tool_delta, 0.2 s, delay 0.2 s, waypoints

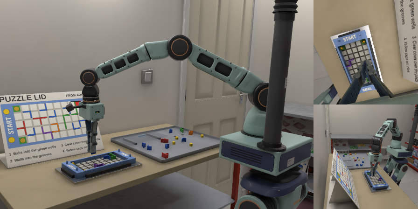R -246 378 1145, 1 100 2, -65 -1 76, 3. Base. Camera 459, 1 17 99, 100 -3 0

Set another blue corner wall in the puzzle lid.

R510501508500501499497 B500500500
